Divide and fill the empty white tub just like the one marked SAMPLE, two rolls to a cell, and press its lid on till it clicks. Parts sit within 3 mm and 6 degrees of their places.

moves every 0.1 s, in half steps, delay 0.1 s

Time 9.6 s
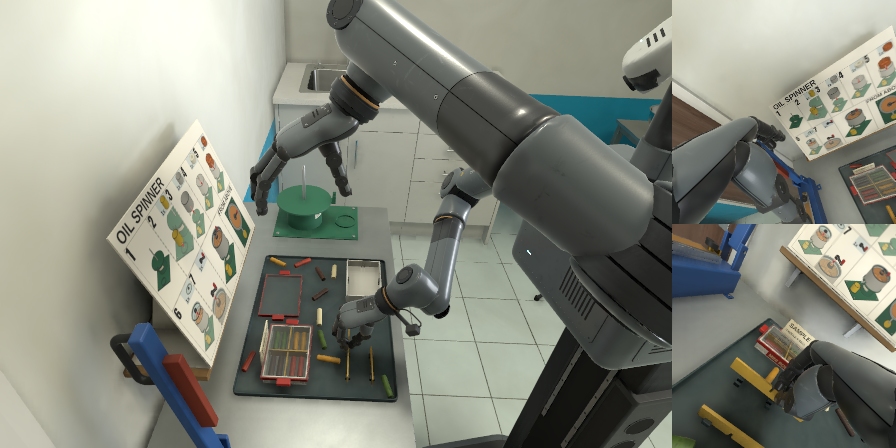C536 R515702416488599503401488499000t516540623i524554624m506553624r487540560e588637495 L491581380500600500598500517096t517513622i529394623m506393625r482393621e558547307

R519490603503500501500r500501497e536408560
R519490603503500501500e531398552
R518490601504500500500e526394543
R518490601r500501499e519388533
R518492601503502501500e509388522
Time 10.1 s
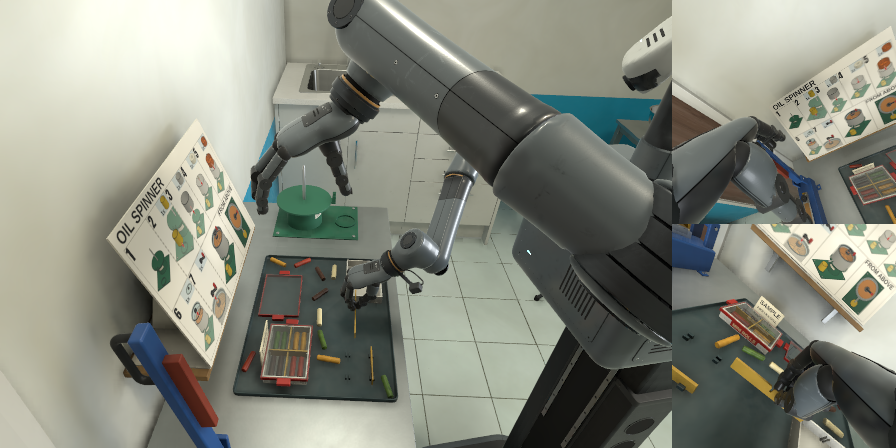C536 R520698444487599505401487499000t516540623i524554624m506553624r487541557e596609508 L491581381500600500598500517096t517513622i529394623m506393625r482393621e558547307

R519490603503502501500
R519490598504500500500
R515492578
R512496559e464426487
R510498546e481452489
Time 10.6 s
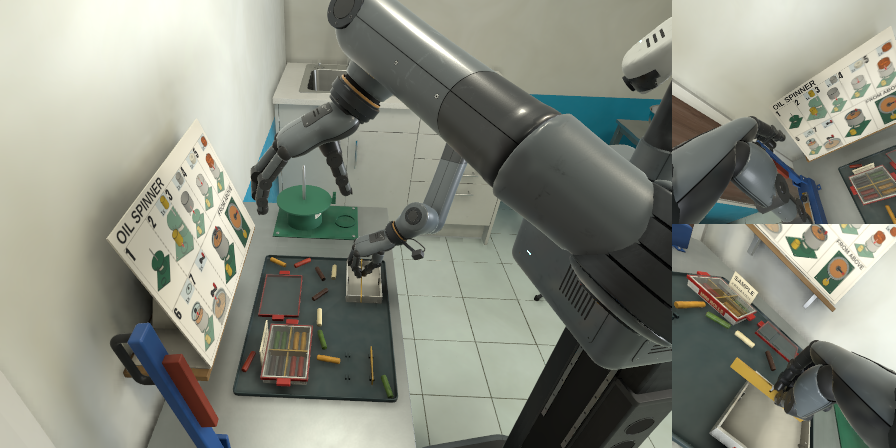C536 R525696469487599507401487498000t516540623i524554624m506553624r486542557e592582508 L492581381500600500598500517096t517513622i529394623m506393625r482393621e558547307

R507500539e515484499
R507510530502502499500e522510504
R503512519
R500510509
hold
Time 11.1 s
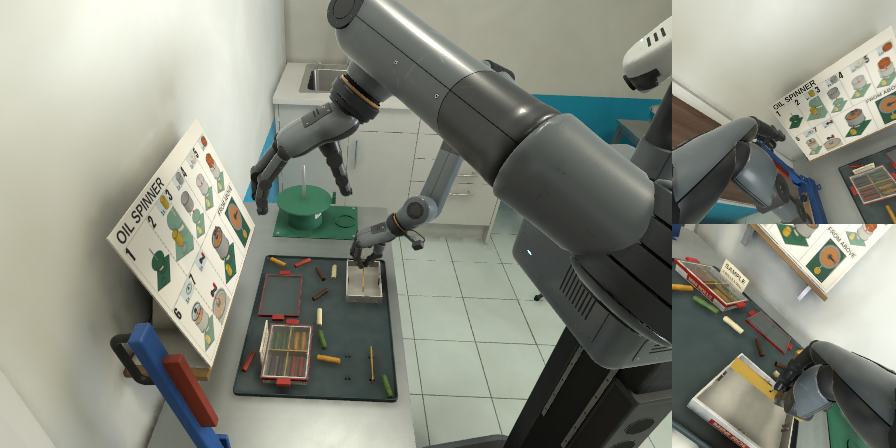C536 R526698477488599508401488499000t516540623i524554624m506553624r486542557e595582509 L492581381500600500598500517096t517513622i529394623m506393625r482393621e558546306

R500502500
hold
hold
hold
hold
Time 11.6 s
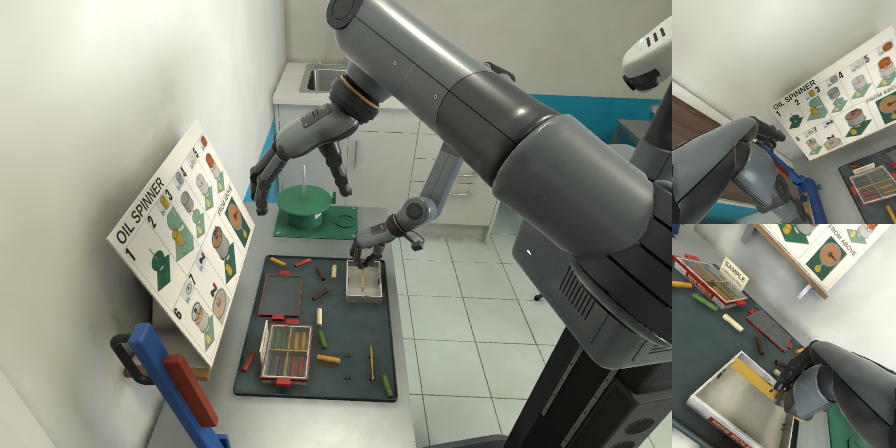C536 R526698477488599508401488499000t516540623i524554624m506553624r486542557e595582509 L491581380500600500598500517096t517513622i529394623m506393625r482393621e558546306

hold
hold
R503504501500498504500
R507508501501496506500
R507508501
hold
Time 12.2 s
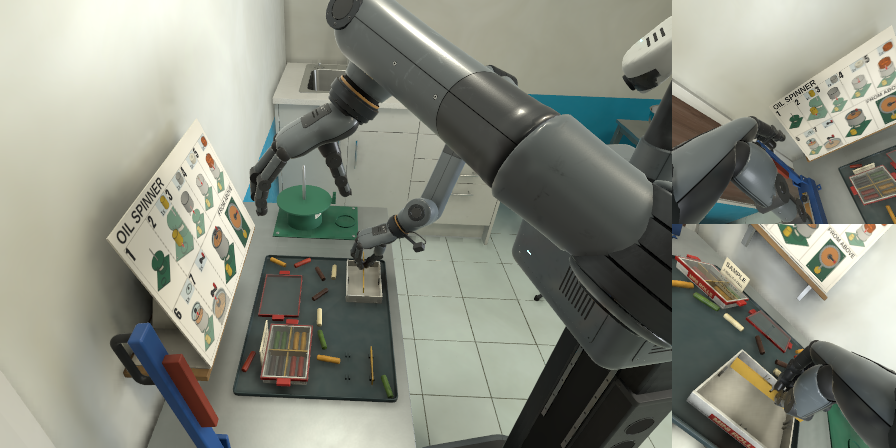C536 R527699477485599509401486497000t516540623i524554624m506553624r486542557e598585509 L491581380500600500598500517096t517513622i529394623m506393625r482393621e558546307

Rt506533482i499482491r500501500
hold
hold
R500504500
R500508500
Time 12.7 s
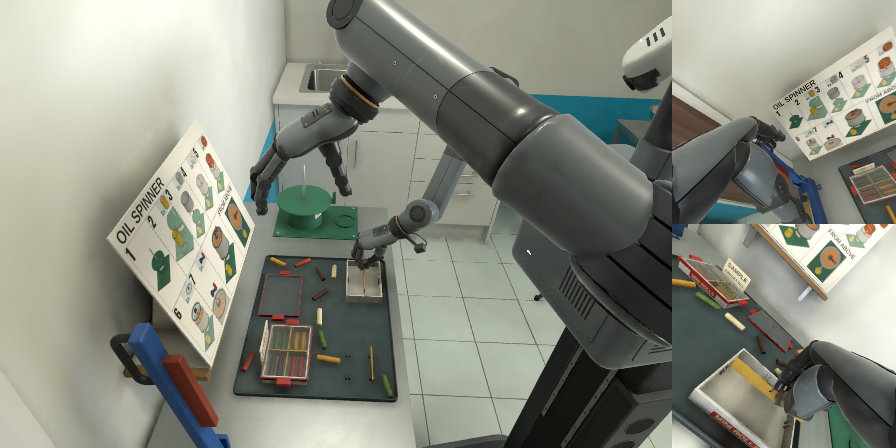C536 R527699477485599509401485497000t516540623i524554624m506553624r486543557e599586510 L491581380500600500598500517096t517513622i529394623m506393625r482393621e558546307

R499508498498500501500
R500504496
R499500494
hold
R501502497497500499500
